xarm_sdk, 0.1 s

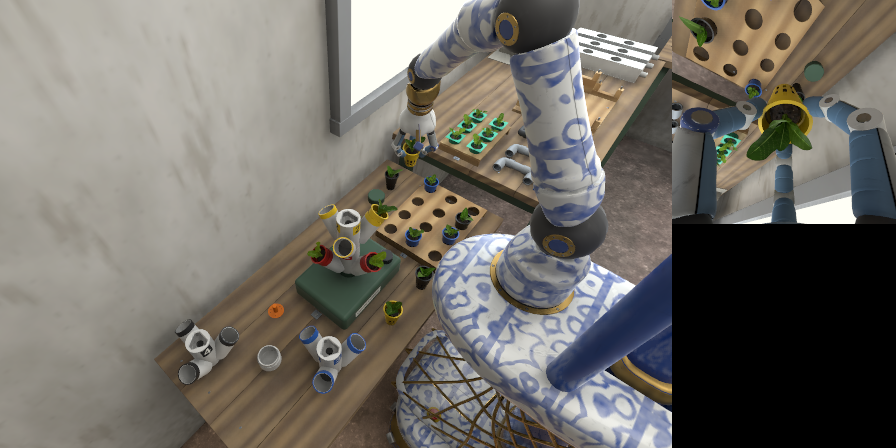R 467 -179 319, 10 -18 -98, 99 10 8, 40, tips 0 -27 146, 25 14 146, -25 14 146. Base. Camera 71 555 980, 44 -47 -77, -75 -66 -3
arm.set_servo_cartesian([467.0, -179.0, 318.5, 175.2, 10.6, 95.1])
arm.set_gripper_position(237)
arm.move_thumb(0.0, -26.9, 146.2)
arm.move_index(24.5, 14.1, 146.3)
arm.move_middle(-24.5, 14.3, 146.0)
base.move(0.0, 0.0, 0.0)

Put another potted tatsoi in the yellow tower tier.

arm.set_servo_cartesian([489.2, -131.0, 351.1, 177.2, 13.6, 107.5])
arm.set_gripper_position(148)
arm.move_thumb(0.0, -19.4, 143.8)
arm.move_index(14.1, 7.8, 142.7)
arm.move_middle(-15.0, 9.2, 142.7)
base.move(-0.1, 0.0, 0.0)
